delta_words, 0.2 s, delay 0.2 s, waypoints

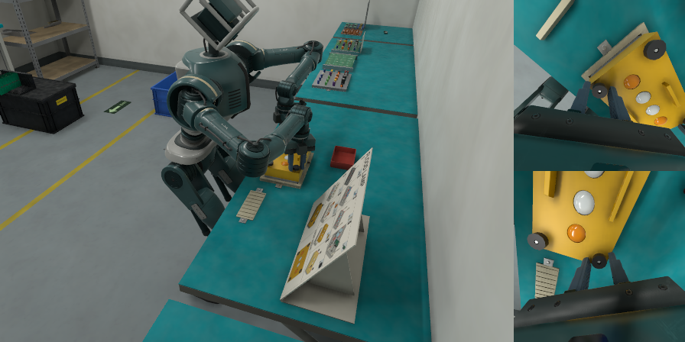R 156 749 1105, 0 100 0, 97 0 26, 33. L 122 749 1318, 0 100 -1, 31 -1 -95, 33. Base. Camera 826, 1 57 82, 100 -2 0

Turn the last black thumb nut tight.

R up 1 ccw 51 L right 0 tipaway 1 ccw 52 tipleft 1 B500500500
